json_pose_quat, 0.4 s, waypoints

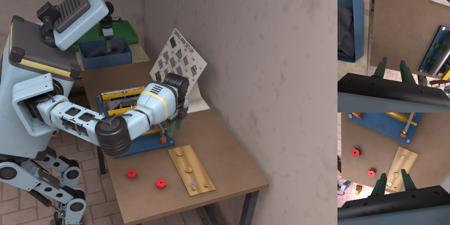R 506 -365 170, 0 0 -100, 83 56 0, 40. L 395 385 182, 0 0 -100, 1 -100 0, 36. Base. Camera 133 -1350 1036, 27 76 -60, 95 -32 2
{"right": {"position": [0.506, -0.365, 0.170], "rotation": [0.001, -0.470, -0.883, 0.001], "gripper": 0.040}, "left": {"position": [0.395, 0.385, 0.182], "rotation": [0.001, -1.000, -0.003, 0.002], "gripper": 0.036}, "base": [0.000, 0.000, 0.000]}

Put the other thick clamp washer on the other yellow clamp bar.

{"right": {"position": [0.532, -0.476, 0.160], "rotation": [-0.002, -0.572, -0.820, 0.001]}}
